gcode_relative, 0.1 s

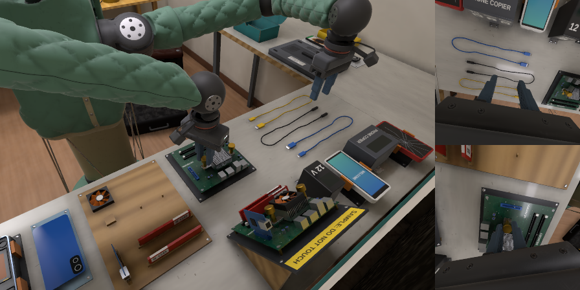R 543 328 61, 0 0 -100, -80 -60 0, 18. L 520 690 169, 0 0 -100, 22 -98 0, 44. Camera 975 165 583, -64 29 -71, 39 92 3

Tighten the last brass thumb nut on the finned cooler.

T1 G91 G1 X-0.2 Y-0.2 Z0.3 A0.0 B0.0 C0.0 S33.4
